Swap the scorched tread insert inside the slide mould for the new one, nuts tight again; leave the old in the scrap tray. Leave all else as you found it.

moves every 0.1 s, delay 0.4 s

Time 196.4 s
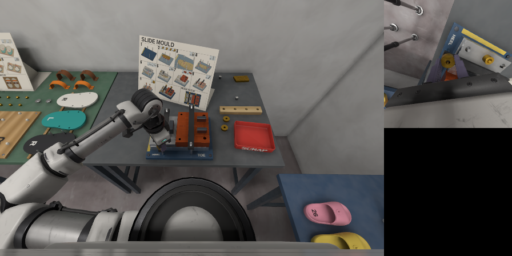C555 R471633316501600499425501567031e410582250 E500554

R499499500501441501500
R500499500501441501500e500499501
R500499500500441501500
R500499500500441501500
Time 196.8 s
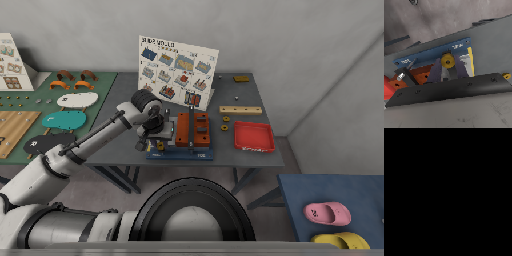C555 R471633316501600499401501488031e410584249 E500554

R500499500500441501500e499502500
R500499500500441500500
R500499500501441500500
R500499500501445500512e500502499
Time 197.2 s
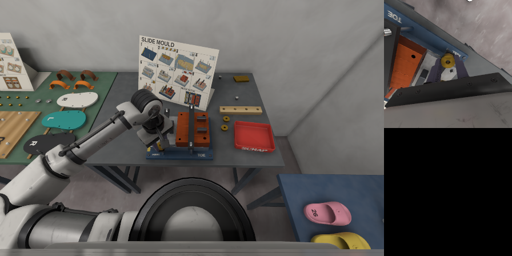C555 R471633316501600500443500418031e410585249 E500554

R500499500500464500500
hold
hold
R500500500501504500500
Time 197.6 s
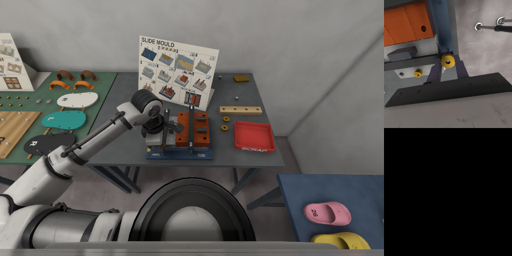C555 R471633316500600500513500401031e411586249 E500554

R500500500500524500500
R500500500500547500500
R500500500500559501500e500495501
R500501500500560501500
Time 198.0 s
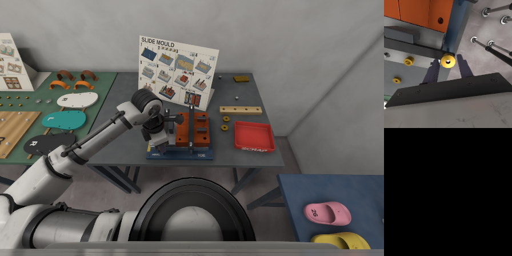C555 R471633316500600500543500410043e411586249 E500554

R500500500499560500500
R500500500499561500500e499496499
R500500500499561500500
R500500499499561500500
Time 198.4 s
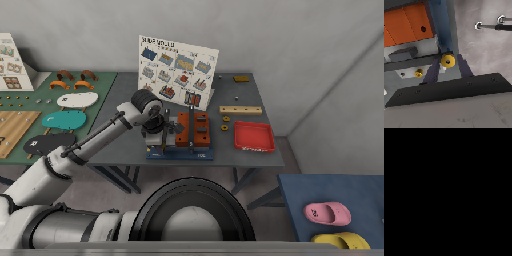C555 R471633316500600500480500402043e410585250 E500554

R500500500500561500500e499496498
R500500500500561500500
R500500500500561501500
R500500500500560500500e501496501
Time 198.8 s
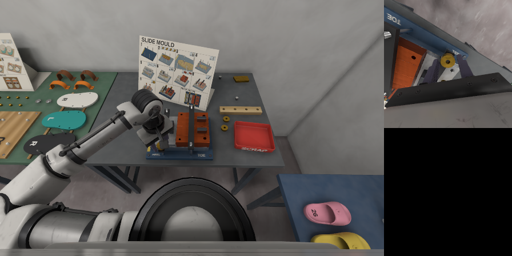C555 R471633316500600500412500452043e410584250 E500554

R500501500499560500500
R500500500499561500500
R500500500500561500500
R500500500500561500500e499496498
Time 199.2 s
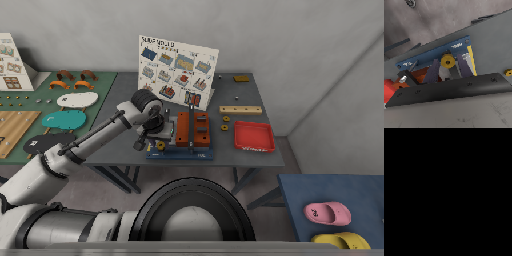C555 R471633316500600500407500537043e410582249 E500554

R500500500500561500500
R500500500500557501460
R500500500500536501460
R500500500500514500460
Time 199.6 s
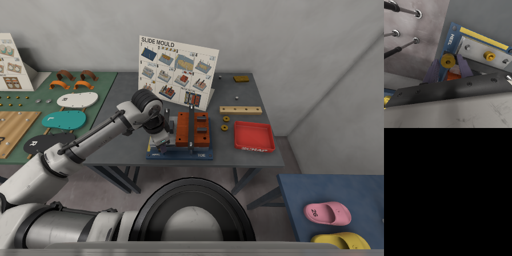C555 R471633316500600500468500595043e410582249 E500554

R500500500500502500461
hold
hold
hold
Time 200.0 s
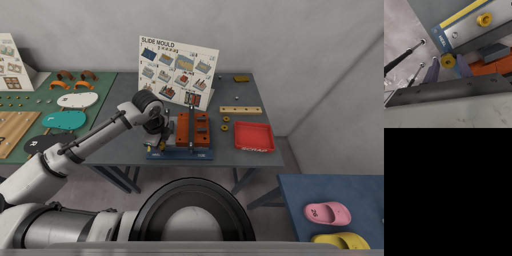C555 R471633316500600500532500595033e410581249 E500554

hold
R499500500500477500500e500499500
R499500500500454500500
R500499500500443500500e499500500
R500499500501442500500
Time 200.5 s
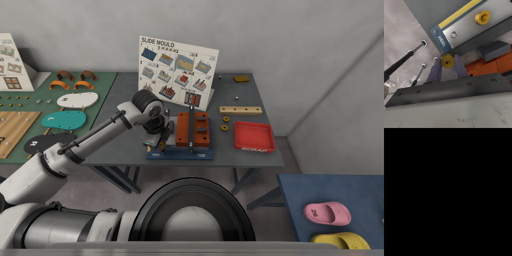C555 R471633316500600500533500595031e410581249 E500554

R500499500501442500500
R500499500501442500500e500501499
R499499500501442500500
R499498500501442500500
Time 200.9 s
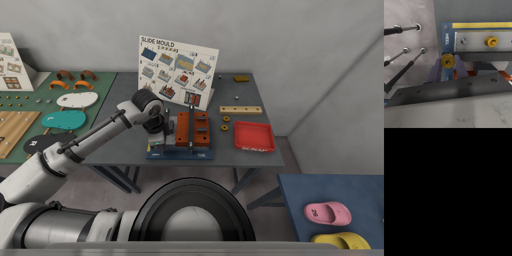C555 R471632316500600499462500592031e410580250 E500554

R500498500501441500500e499501497
R500498500502441501500
R500498500501442501500
R500498500501442500500e500501499
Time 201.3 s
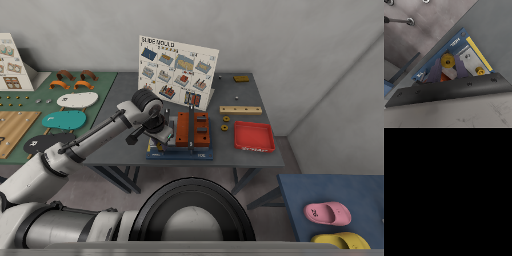C555 R471633316500600499406501534031e410582250 E500554

R499497500501442500500
R499497500501442500500
R500497500501442500500e501501501
R500497500501442501500
